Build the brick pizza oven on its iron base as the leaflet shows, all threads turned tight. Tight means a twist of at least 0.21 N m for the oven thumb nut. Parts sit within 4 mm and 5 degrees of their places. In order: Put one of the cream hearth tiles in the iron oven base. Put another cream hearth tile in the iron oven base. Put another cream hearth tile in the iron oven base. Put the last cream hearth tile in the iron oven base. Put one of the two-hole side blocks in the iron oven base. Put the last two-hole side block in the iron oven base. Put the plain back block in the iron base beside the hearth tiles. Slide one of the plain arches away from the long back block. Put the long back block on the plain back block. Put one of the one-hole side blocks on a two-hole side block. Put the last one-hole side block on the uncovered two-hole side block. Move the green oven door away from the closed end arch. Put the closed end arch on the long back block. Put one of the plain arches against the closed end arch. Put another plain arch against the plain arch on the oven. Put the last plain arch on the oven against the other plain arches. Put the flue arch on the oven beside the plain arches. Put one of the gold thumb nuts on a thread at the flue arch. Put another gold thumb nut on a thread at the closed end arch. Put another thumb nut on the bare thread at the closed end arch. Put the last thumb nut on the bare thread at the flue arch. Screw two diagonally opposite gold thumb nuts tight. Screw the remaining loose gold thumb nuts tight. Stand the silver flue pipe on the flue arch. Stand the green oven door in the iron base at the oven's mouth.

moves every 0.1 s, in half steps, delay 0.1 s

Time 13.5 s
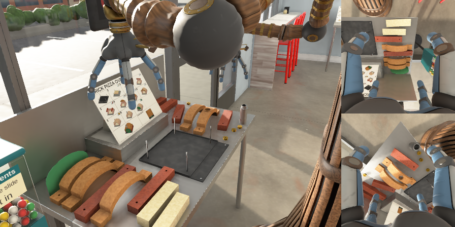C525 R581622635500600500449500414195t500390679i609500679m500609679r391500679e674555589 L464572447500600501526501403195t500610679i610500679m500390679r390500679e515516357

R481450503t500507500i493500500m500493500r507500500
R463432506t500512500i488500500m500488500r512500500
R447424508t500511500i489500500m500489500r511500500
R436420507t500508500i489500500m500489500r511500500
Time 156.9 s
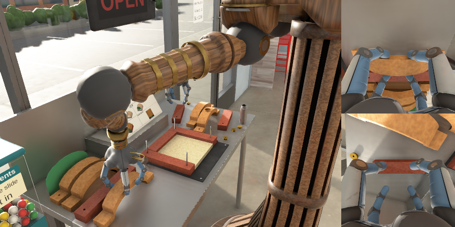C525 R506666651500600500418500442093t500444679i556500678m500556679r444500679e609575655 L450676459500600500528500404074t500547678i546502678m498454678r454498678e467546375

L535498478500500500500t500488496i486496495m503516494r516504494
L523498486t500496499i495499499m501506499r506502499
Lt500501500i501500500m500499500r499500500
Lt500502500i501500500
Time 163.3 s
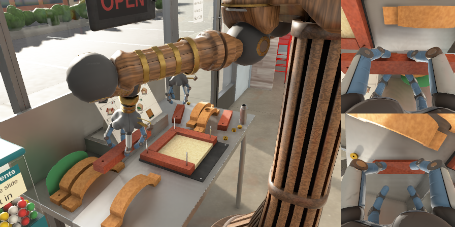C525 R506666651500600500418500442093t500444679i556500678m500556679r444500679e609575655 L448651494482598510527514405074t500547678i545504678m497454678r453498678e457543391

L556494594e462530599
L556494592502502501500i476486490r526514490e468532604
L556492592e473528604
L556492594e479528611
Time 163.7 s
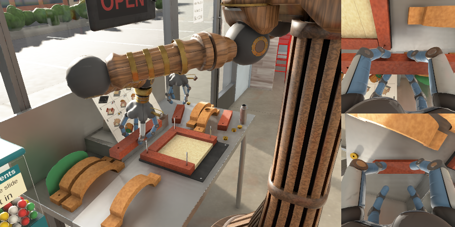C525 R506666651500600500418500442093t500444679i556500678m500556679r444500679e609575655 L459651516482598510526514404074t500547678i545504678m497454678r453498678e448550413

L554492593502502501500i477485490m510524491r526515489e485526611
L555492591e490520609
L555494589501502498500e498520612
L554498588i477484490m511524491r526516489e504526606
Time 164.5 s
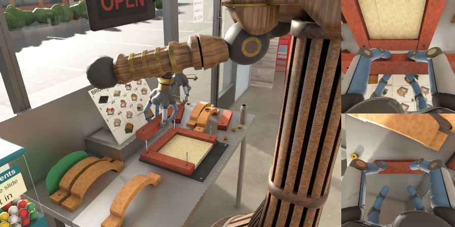C525 R507666651500600500418500442093t500444679i556500678m500556679r444500679e609575655 L482654556482598510524514404074t500547678i545503678m497454678r453498678e446562460

L505508504e504510511
L501498498i477482490m513524491e501500503
hold
hold
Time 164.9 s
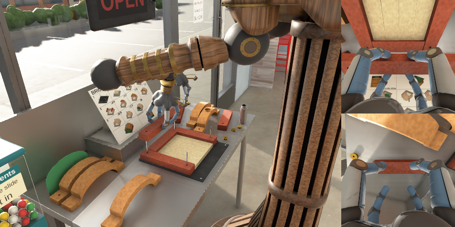C525 R506666651500600500418500442093t500444679i556500678m500556679r444500679e609575655 L483657558482598510524514404074t500547678i545503678m497454678r453498678e447563462

hold
hold
Li476482489m514524490
L501490494
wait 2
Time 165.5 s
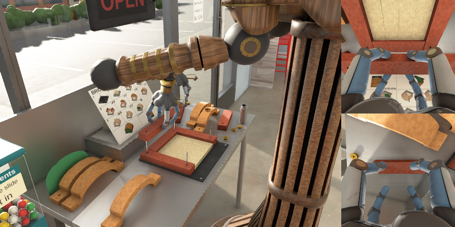C525 R507666651500600500418500442093t500444679i556500678m500556679r444500679e609575655 L482657558482598510524515404074t500547678i545503678m497454678r453498678e447563461

L502492496t499481492m515524490
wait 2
L502496496499500497500
L500500496t499481492m516524490
L499502497499500497500
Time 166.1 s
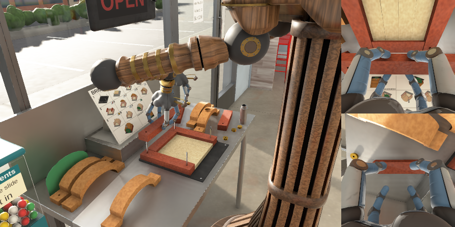C525 R507666651500600500418500442093t500444679i556500678m500556679r444500679e609575655 L482658557484598510524514404074t500547678i545503678m498454678r453498678e447563461

L499502497500500496500
L501502498
L502504496
L503504497
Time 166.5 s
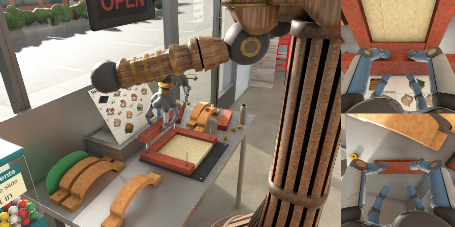C525 R507666651500600500418500442093t500444679i556500678m500556679r444500679e609575655 L482661557486599509525513404074t500547678i545503678m498454678r453498678e447565460

L502502496
L502498496
hold
hold
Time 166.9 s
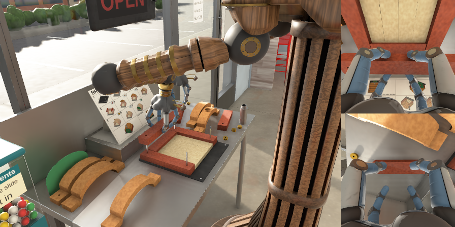C525 R507666651500600500418500442093t500444679i556500678m500556679r444500679e609575655 L482663557486599509525513404074t500547678i545503678m498454678r453498678e447567460

hold
L501516498
L501542498e509524510
L501554498t499481492m517524489e510530511
L499550497500500500500e511530509
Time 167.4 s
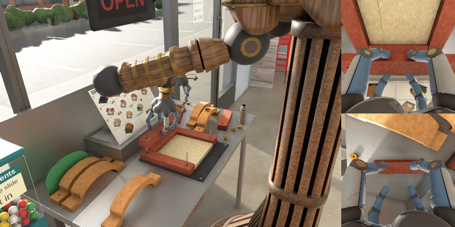C525 R507666651500600500418500442093t500444679i556500678m500556679r444500679e609575655 L482668558486599509525513404074t500547678i545503678m498454678r453498678e448569461

L502538496e509524504
L502528496t499485495i480490493m508520493r521508493e506514502
L502510496t500495498i493496498m504506498r507504498
Lt500501500i501500500m500499500r499500500
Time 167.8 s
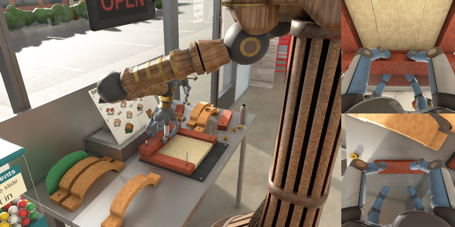C525 R507666651500600500418500442093t500444679i556500678m500556679r444500679e609575655 L482678558486599509525513404074t500548678i545503678m497454678r453498678e450575462

Lt500501500i501500500m501499500
Lt500502500i502499500m501498500r499501500
Lt500502500i503499500m501498500r498501500
Lt500506500i508498500m502494500r494502500
Lt500507500i510497500m503493500r493503500
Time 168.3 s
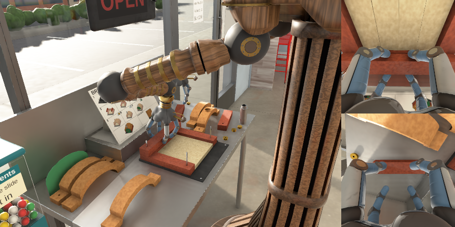C525 R507666651500600500418500442093t500444679i556500678m500556679r444500679e609575655 L482678558486599509525513404080t500550678i547504678m497451678r450497678e450575462

Li507497501
Lt500501501i503498501m501497501r498501501
hold
hold
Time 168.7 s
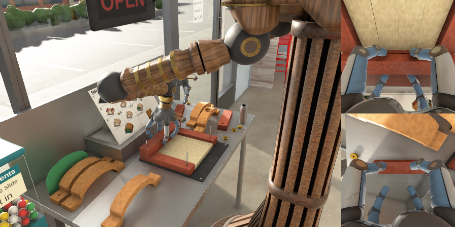C525 R507666651500600500418500442093t500444679i556500678m500556679r444500679e609575655 L482679558486599509525513404092t500556679i556500679m500444679r444500679e450575462

hold
Lm501501500
hold
R502498496 L501496498
R501504494 L500480496
R499512493 L497460492
R497528492 L487442486
R499544493 L473434476e484458471
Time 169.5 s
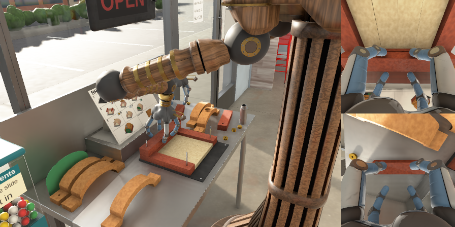C525 R506668650500600500418500442093t500444679i556500678m500556679r444500679e608577654 L481673557486599509524513404092t500556679i556500679m500444679r444500679e448571459

R500544496 L457434462498500499500e480448455
R500534496 L443440451499500497500e483450438
R502518496 L434452441497500497500e487454429
L429464437497500497500e492462423
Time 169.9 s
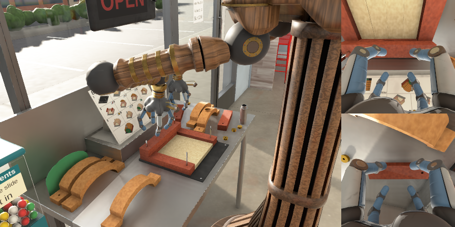C525 R506678650500600500418500442093t500444679i556500678m500556679r444500679e607581653 L470659548487599509524512404092t500556679i556500679m500444679r444500679e445559445

L425472435498500495500e497468425
L424480435496500494500e500472428
L424486435495498496500e503476436
L424492433495498496500e506478441
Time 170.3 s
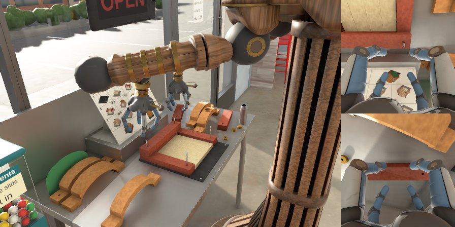C525 R506678650500600500418500442093t500444679i556500678m500556679r444500679e608581653 L456654536490599507525509404092t500556679i556500679m500444679r444500679e445554432

L423496432497500497500
R501498498 L424498433497500497500
L423498432497500497500
L423498432497500497500e509490463
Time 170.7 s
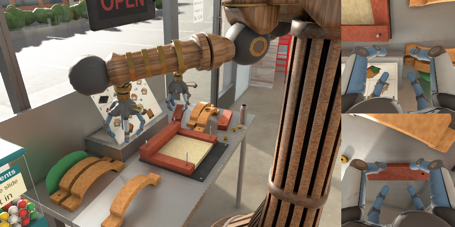C525 R506678650500600500418500442093t500444679i556500678m500556679r444500679e608581653 L439653521493600505525506403092t500556679i556500679m500444679r444500679e447550418

L424498433495500496500e508486466
L425500435495500496500e508492471
L425502435497500497500e508500477
L424502435497500497500e505498483
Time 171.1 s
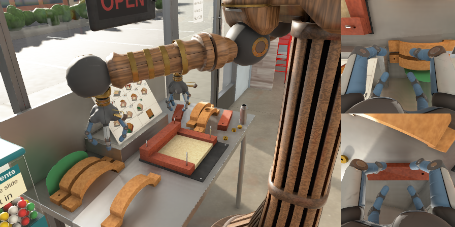C525 R506678650500600500418500442093t500444679i556500678m500556679r444500679e608581653 L420653504498600502525502403092t500556679i556500679m500444679r444500679e450548407

Re491498501 L427504436497500497500
L432504440
L448508454
L466512468
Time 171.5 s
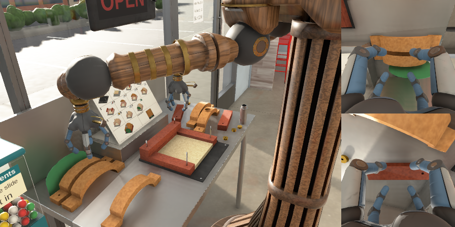C525 R506678650500600500418500442093t500444679i556500678m500556679r444500679e607581653 L404654491500600500525500403092t500556679i556500679m500444679r444500679e451549403

L483506484
L498500495
hold
hold
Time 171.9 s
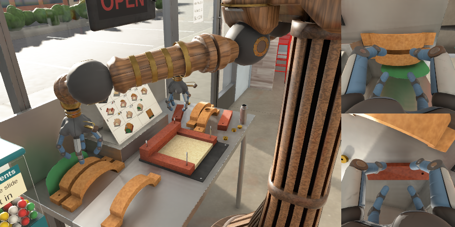C525 R506678650500600500418500442093t500444679i556500678m500556679r444500679e607581653 L400656488500600500525500403092t500556679i556500679m500444679r444500679e452550403

hold
hold
L502498501
L504498502
hold
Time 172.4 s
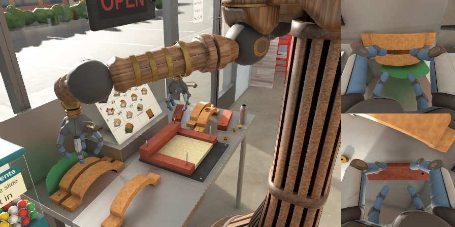C525 R506678650500600500418500442093t500444679i556500678m500556679r444500679e607581653 L400656488500600500525500403092t500556679i556500679m500444679r444500679e452549403

hold
hold
R501516498
R501532498
R501536498
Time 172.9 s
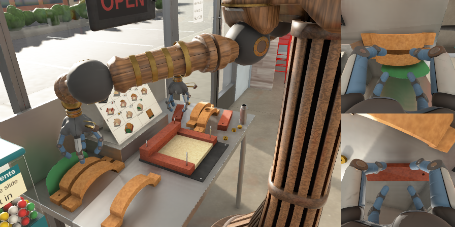C525 R506680649500600500418500442093t500444679i556500678m500556679r444500679e607581652 L401656488500600500525500403092t500556679i556500679m500444679r444500679e451549403

R501532498
R503526499
R502520501
R501512498
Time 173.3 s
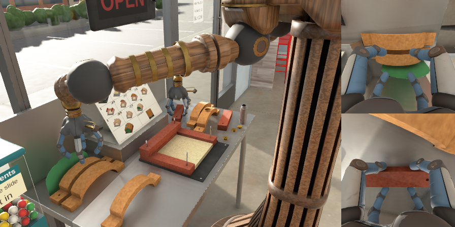C525 R506687650500600500418500442093t500444679i556500678m500556679r444500679e606585651 L401656488500600500525500403092t500556679i556500679m500444679r444500679e451549403

hold
R503498499
Rt500502500i498500500m500498500r503500500
Rt500505500i496500500m500496500r505500500
Rm500496500
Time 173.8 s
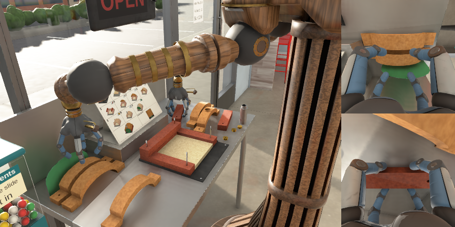C525 R506688649500600500418500442091t500445679i555500678m500555679r446500679e606586650 L401656488500600500525500403092t500556679i556500679m500444679r444500679e451549403

Rt500505500i496500500m500496500r505500500
Rt500504500i496500500m500496500r505500500
Rt500505500m500496500r501500500
Rt500499500i496500501m500496500r499499500
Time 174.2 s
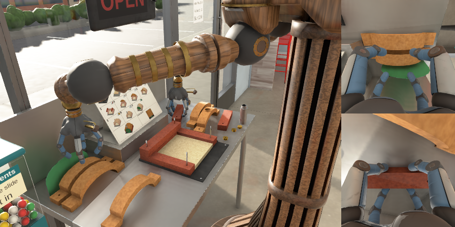C525 R506688649500600500418500442081t500450679i550500679m500550679r449500679e606586650 L401656488500600500525500403092t500556679i556500679m500444679r444500679e451549403

Rt500503499i496500499m500496499r506499498
Rt500510497i488500496m500487496r517499495
Rt500517495i480500493m501479493r525500492
R503496499t500517494i478501492m501478492r525499491
R503478497i480502493r523498492
R507456494500498500500i482503494r522496492e502476512
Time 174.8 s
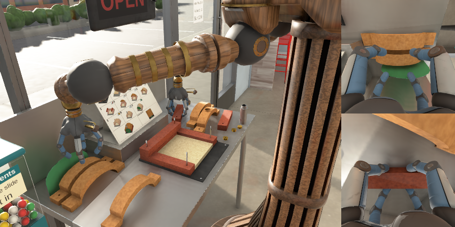C525 R506688649500600500418500443074t500453678i546498677m498546678r454503678e606586650 L401656488500600500525500403092t500556679i556500679m500444679r444500679e451549403

R515432485500492500500i482504494m504481494r522494492e514462517
R524416473500486500500r522493492e521460518
R534412462500478500500e525458517
R540418456498470499500e530456517
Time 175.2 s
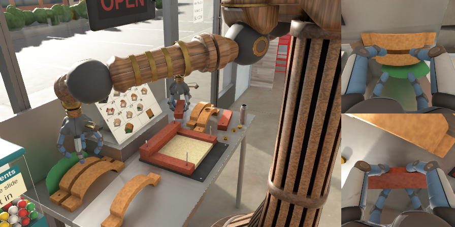C525 R509676646500600501422500438073t500454678i546498677m498546678r454503678e610580653 L401656488500600500525500403092t500556679i556500679m500444679r444500679e452549403

R543428451498464499500i482505493r521492492e529458514
R542436448498462499500e526464511
R539444440498464499500i482506493m505481493r521491492e518466510
R535452434498464499500e509470508
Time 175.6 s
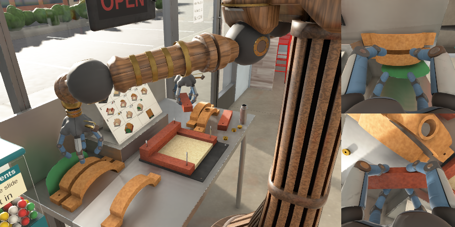C525 R519660634500600500443500418073t500454678i546498677m498546678r454503678e620569657 L401656488500600500525500403092t500556679i556500679m500444679r444500679e451549403

R530460426498464499500e499476506
R525468421498464499500i482507494m506481493r522490492e489478506
R520474417498464499500
R517480416500464500500r521489492
